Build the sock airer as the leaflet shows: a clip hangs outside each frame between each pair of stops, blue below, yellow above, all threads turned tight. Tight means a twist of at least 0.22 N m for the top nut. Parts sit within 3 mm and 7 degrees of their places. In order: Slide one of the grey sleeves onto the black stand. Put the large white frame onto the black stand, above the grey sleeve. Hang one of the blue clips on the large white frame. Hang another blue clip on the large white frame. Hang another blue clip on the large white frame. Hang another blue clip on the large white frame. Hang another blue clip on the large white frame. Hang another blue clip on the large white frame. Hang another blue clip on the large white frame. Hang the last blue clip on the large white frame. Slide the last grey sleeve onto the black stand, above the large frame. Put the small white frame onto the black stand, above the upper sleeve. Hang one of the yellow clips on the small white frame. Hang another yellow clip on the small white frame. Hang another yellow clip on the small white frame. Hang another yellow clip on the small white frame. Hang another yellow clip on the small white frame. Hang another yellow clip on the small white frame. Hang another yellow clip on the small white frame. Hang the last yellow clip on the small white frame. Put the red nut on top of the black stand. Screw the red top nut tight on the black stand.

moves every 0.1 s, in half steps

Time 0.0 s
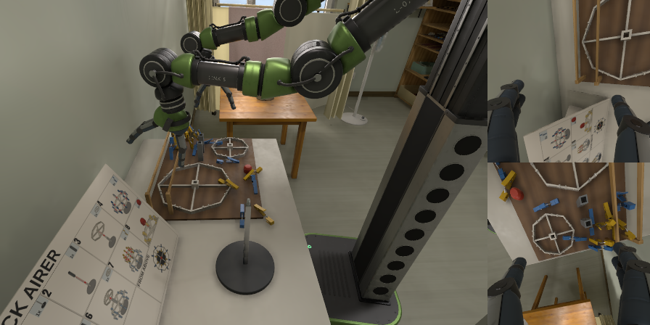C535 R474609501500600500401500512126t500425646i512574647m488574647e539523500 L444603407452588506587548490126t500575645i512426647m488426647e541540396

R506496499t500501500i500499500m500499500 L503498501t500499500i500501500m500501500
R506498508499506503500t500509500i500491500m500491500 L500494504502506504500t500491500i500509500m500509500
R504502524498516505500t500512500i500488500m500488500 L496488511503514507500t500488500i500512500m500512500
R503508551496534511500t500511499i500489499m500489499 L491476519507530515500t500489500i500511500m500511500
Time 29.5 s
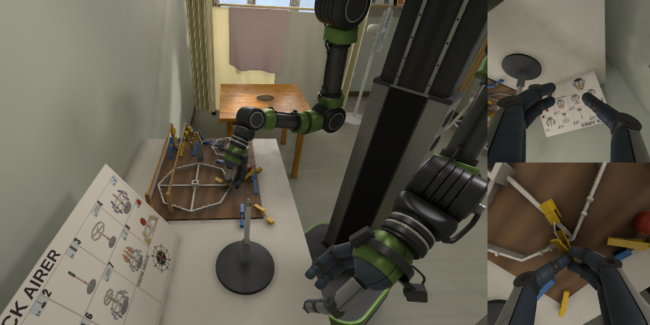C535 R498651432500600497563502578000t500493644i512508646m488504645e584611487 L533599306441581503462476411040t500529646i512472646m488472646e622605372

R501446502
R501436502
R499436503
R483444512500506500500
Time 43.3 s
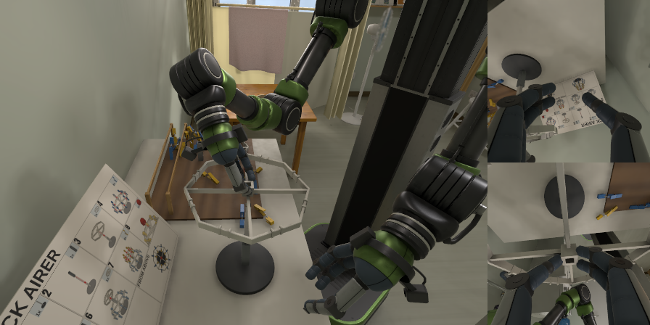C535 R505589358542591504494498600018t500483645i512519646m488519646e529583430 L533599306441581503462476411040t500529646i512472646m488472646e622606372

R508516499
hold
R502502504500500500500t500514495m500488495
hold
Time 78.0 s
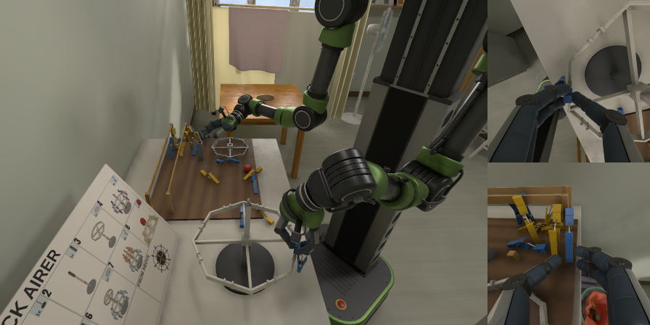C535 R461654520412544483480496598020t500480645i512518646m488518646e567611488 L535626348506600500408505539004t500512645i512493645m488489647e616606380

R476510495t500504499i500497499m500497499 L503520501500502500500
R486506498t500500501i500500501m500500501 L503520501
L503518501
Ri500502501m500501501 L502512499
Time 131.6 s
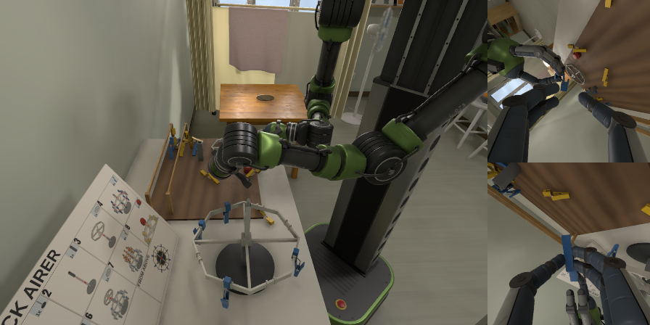C535 R506620431417551479551555434006t500488645i512512646m488510646e581605515 L496612412513550586428564474028t500523646i512478647m488478646e585589385

L509498500499496507500
L516496506498494514500
L522500514497492519500
L521504523498492516500
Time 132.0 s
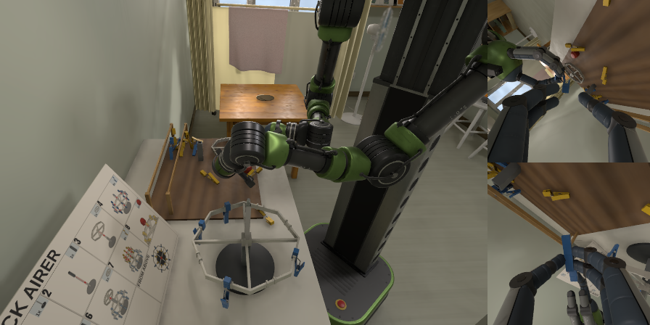C535 R506620431417551479551555434006t500488645i512512646m488510646e581605515 L498612412508552585425559471028t500523646i512478647m488478646e589593386

L515510528499494512500
L508514527
L504514523501500502500
L503508516
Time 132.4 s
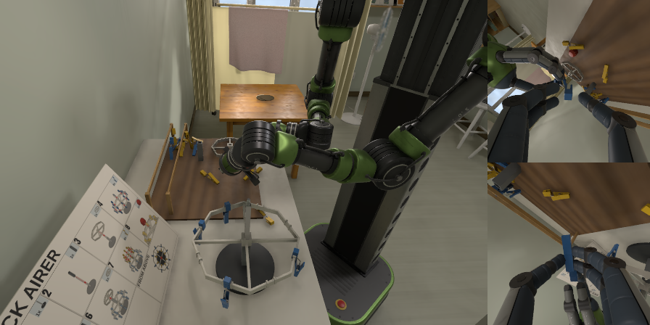C535 R507620431417551479551555434006t500488645i512512646m488510646e581605515 L499614417503553585423555468028t500523646i512478647m488478646e594596389

hold
L503500503
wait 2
Lt500499500i500501500
Lt500495500i500505500m500504501
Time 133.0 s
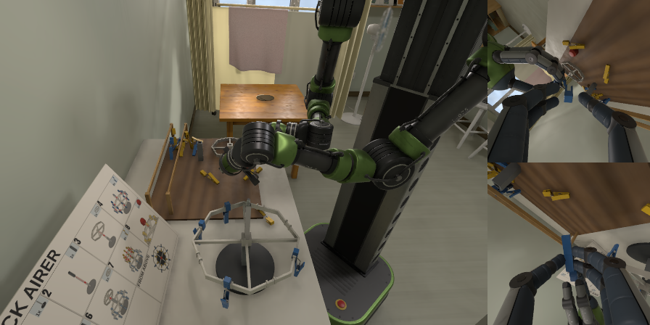C535 R506620431417551479551555434006t500488645i512512646m488510646e581605515 L499615418503552585423556469027t500523646i512478647m488478646e594596389

hold
Lt500495500i500505500m500504500
Lt500495500i500505500m500506500
Lt500495500i500505500m500506500
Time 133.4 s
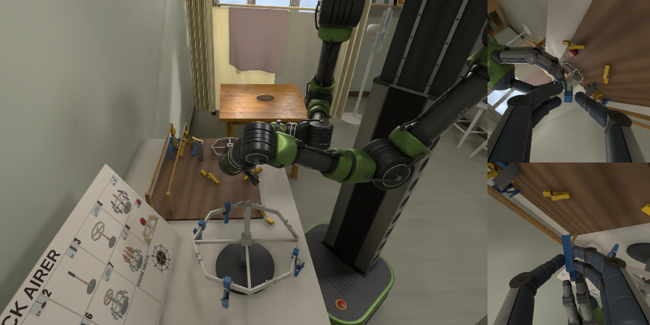C535 R506620431417551479551555434006t500488645i512512646m488510646e581605515 L499615418503552585423556469018t500517646i512483647m488482647e594596389

Lt500495500i500505500m500505500
Lt500495500i500505500m500506500
Lt500499500i500505500m500506500
Lt500498499i500502499m500502499
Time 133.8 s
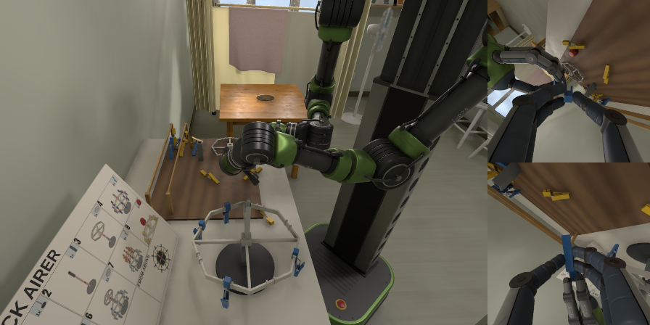C535 R506620431417551479551555434006t500488645i512512646m488510646e581605515 L499615418503552585423556469008t500513646i512488647m488488648e594596389

Lt500494497i500503498m500503498
Lt500490496i500505497m500504497
Lt500490496i500507497m500506497
Lm500507497
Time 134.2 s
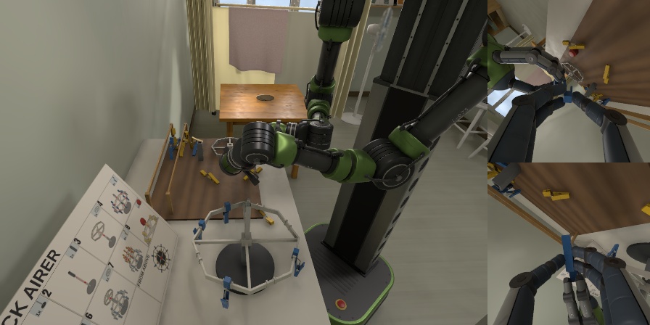C535 R506620431417551479551555434006t500488645i512512646m488510646e581605515 L499615418503552585423556469006t500512645i512488646m488488647e594596389

Lt500492497
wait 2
Rt500505498i500494498m500495498
Rt500501500i500498500m500499500
Rt500499500i500501500m500501500
Rt500498500i500502500m500502500
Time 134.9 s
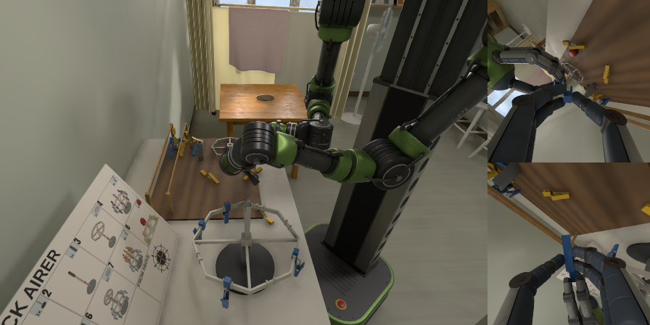C535 R506620431417551479551555434008t500487645i512513647m488511647e581605515 L499615418503552585423556469006t500511645i512488646m488488646e594596389

Rt500497500i500503500m500503500
Rt500496500i500505500m500505500
Rt500493500i500507500m500509500
hold
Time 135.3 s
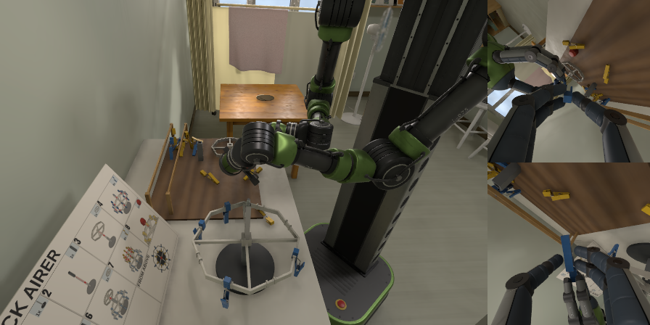C535 R506620431417551479551555434015t500483645i512517647m488515647e581605515 L499615418503552585423556469006t500511645i512488646m488488646e594596389

hold
hold
R504496500
R512492503
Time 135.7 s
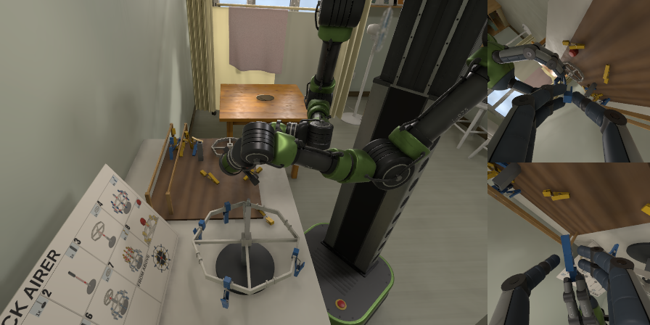C535 R507620431417551479551555434026t500478645i512521647m488521647e581605515 L499615418503552585423556469006t500511645i512488646m488488646e594596389

R523484507
R533478514497502499500
R535476515495504498500 L504502500497500499500
R527482512495504498500 L509510496490496498500
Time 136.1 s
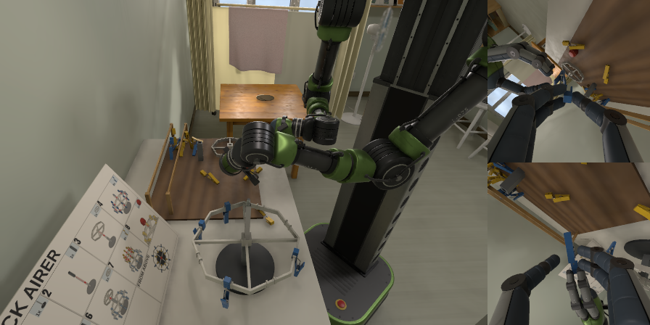C535 R512616433417552479551554433026t500478645i512521647m488521647e579604518 L499615418503553585423556468006t500511645i512488646m488488646e594596389

R510492508492506497500 L515520489478492495500
R486504517480516494500 L525534478461486491500
R465512529465528490500 L533542466447480489500
R448516541450540487500 L540540453439472490500
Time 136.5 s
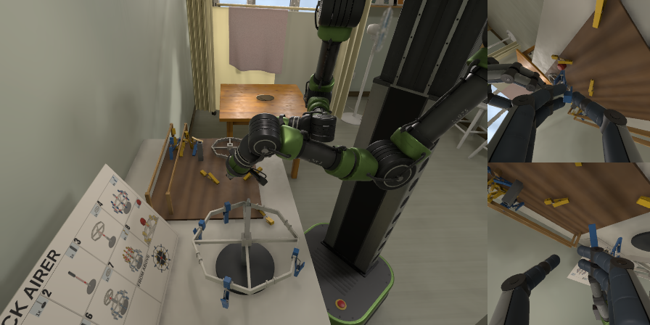C535 R508617436417552480545541421026t500478645i512521647m488521647e581604517 L503622413499571570430550449006t500511645i512488646m488489646e597599391

R441516544444544488500 L543530444437466491500
R438514543440548489500 L544516436437462496500
R438512543439550492500 L547504433437460497500
R440508542440552494500 L549490430441458500500
